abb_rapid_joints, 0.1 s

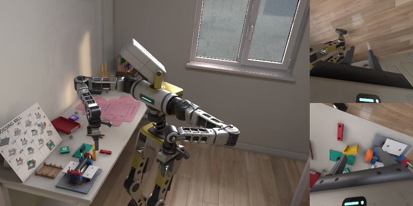R joints 93 41 -103 117 87 -79 -75, 376 -136 141, 0 0 -100, 49 87 0, 90. L joints 75 87 -67 122 95 -97 -55, 330 370 229, 0 -2 -100, 100 0 0, 40. Torso joints 446. Base. Camera 1121 989 1072, -66 -61 -44, -70 72 6
T_ROB_R: MoveAbsJ [92.9,41.4,-103.4,116.7,86.9,-78.7,-75.4], vmax, fine, tool0;
T_ROB_R: g_MoveTo 89.9;
T_ROB_L: MoveAbsJ [75.4,87.1,-67.1,121.5,94.6,-97.1,-55.2], vmax, fine, tool0;
T_ROB_L: g_MoveTo 40.3;
Set_torso [445.9];
Set_base [0.0,0.0,0.0];

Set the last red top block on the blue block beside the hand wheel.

T_ROB_R: MoveAbsJ [93.3,45.3,-104.9,123.6,85.0,-78.1,-90.3], vmax, fine, tool0;
